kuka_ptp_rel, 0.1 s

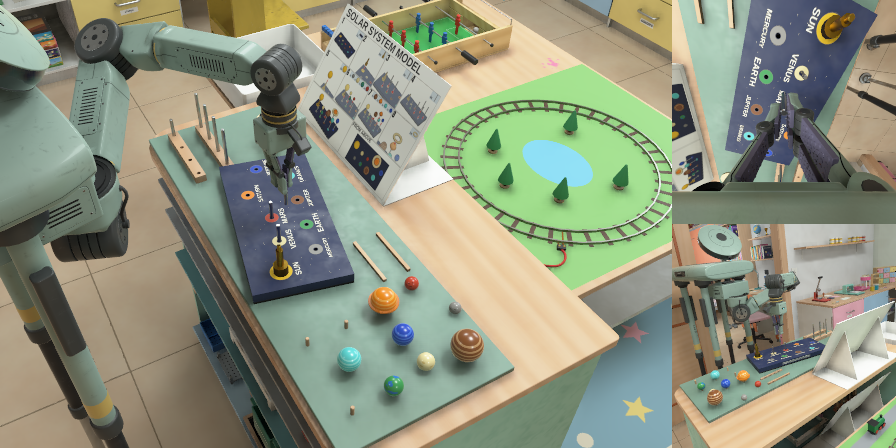R joints -57 112 70 121 61 95 26, 588 -63 162, 0 1 -100, -100 9 1, 6. Torso joints 580. Base. Camera -17 -914 1029, 48 55 -69, 75 -66 0

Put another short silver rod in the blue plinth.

PTP_REL {A1 3.85, A2 -0.55, A3 0.78, A4 -0.68, A5 0.95, A6 0.02, A7 -2.88}
GRIP(0.0)
SET_torso({t1 1.7})
